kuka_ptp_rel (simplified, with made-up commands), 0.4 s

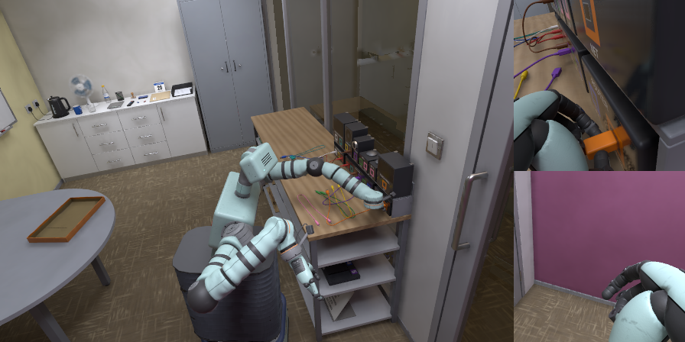R joints 135 129 -80 131 -152 128 -110, 422 -481 243, 52 5 -85, 11 -99 0, 38, tips 12 5 96, 13 74 96, 5 37 62. L joints 124 23 -124 49 -122 105 -44, 737 175 27, 54 18 -82, 33 -94 2, 3, tips 11 -29 89, 15 -50 93, 6 -39 53. Torso joints 95. Base. Camera 418 -1126 1013, -17 85 -49, 98 12 -13

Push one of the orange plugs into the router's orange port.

R: PTP_REL {A1 0.11, A2 0.49, A3 0.37, A4 0.24, A5 0.09, A6 0.20, A7 -0.37}
R: GRIP(48.9)
R: SET_thumb({thumb_x 1.0, thumb_y -6.0, thumb_z 6.5})
R: SET_index({index_x -0.1, index_y 5.0, index_z 6.1})
L: PTP_REL {A1 2.35, A2 2.01, A3 0.01, A4 6.03, A5 -0.27, A6 0.86, A7 2.77}
L: GRIP(6.3)
L: SET_thumb({thumb_x -4.9, thumb_y 19.9, thumb_z 9.9})
L: SET_index({index_x -4.7, index_y -20.3, index_z 13.2})
